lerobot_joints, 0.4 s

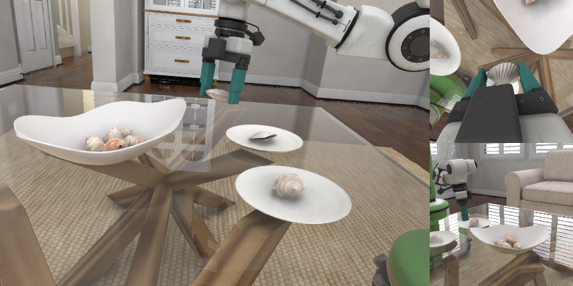R joints 100 17 -81 107 23 -106 -62, 660 -256 588, 8 7 -99, 76 -66 2, 70. Torso joints 284. Camera 700 427 731, -5 -93 -35, -100 3 8
{"j1.pos": 100.3, "j2.pos": 16.9, "j3.pos": -80.7, "j4.pos": 107.3, "j5.pos": 22.8, "j6.pos": -105.6, "j7.pos": -61.6, "grip.pos": 75, "t1.pos": 284.3}

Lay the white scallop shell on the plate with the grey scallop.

{"j1.pos": 125.2, "j2.pos": 8.7, "j3.pos": -91.7, "j4.pos": 104.6, "j5.pos": 19.1, "j6.pos": -105.1, "j7.pos": -93.4, "grip.pos": 69, "t1.pos": 285.1}
